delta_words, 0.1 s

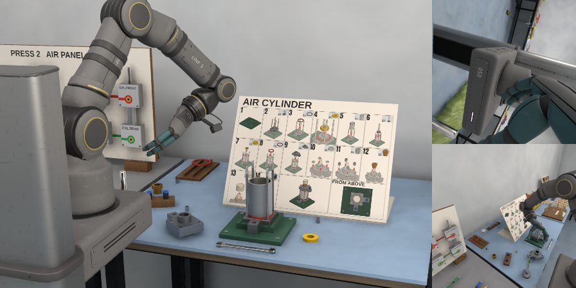R -156 405 1418, -82 57 9, -11 0 -99, 66, tips 12 0 105, 18 79 105, 3 79 105. Base. Camera 1414, -1 27 96, 100 2 0

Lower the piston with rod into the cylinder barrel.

R left 29 down 19 away 1 tipaway 2 cw 20 tipleft 6 open 1t500500500i500500500m500500500 B500500500
